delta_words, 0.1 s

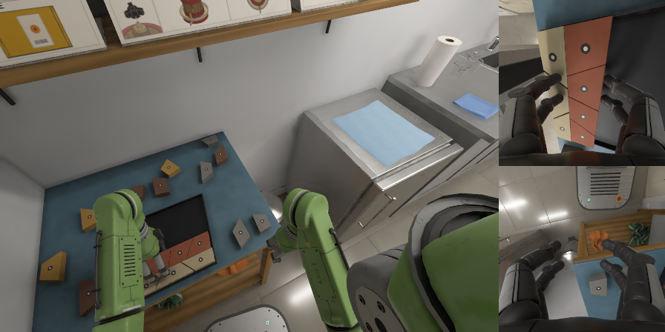R 116 665 209, 0 100 0, -96 0 -28, 60, tips 18 -38 146, 18 38 147, -18 38 147, -18 -38 147. L -269 693 181, 9 98 -19, -43 21 88, 62, tips 18 39 146, 18 -39 146, -18 -38 146, -18 40 146. Base. Camera 730, 0 79 62, 100 0 0

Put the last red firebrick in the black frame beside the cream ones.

R right 0 tipaway 0 close 1t500500500i500499500m500499500r500501500 L up 1 near 1 close 1t500500500i500500500m500500500r500499500 B500500500
